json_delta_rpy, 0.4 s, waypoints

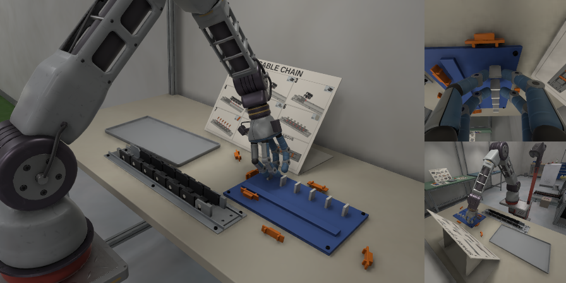R 855 -118 883, 1 -43 -90, 100 1 0, 19, tips 18 -17 147, 18 18 147, -18 16 146, -18 -16 147. Base. Camera 154 -574 1341, 64 64 -42, 71 -70 3

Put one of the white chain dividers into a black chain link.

{"arm": {"position": {"x": -0.9, "y": 0.6, "z": 13.1}, "rotation": {"roll": 0.0, "pitch": 0.0, "yaw": -0.5}, "grip": 0.01, "thumb": {"thumb_x": 0.0, "thumb_y": 18.8, "thumb_z": -8.9}, "index": {"index_x": 0.0, "index_y": -27.2, "index_z": -13.4}, "middle": {"middle_x": 0.0, "middle_y": -23.0, "middle_z": -11.1}, "ring": {"ring_x": 0.0, "ring_y": 23.9, "ring_z": -11.4}}, "base": {"forward": 0.0, "left": 0.2, "turn_left": 0.0}}
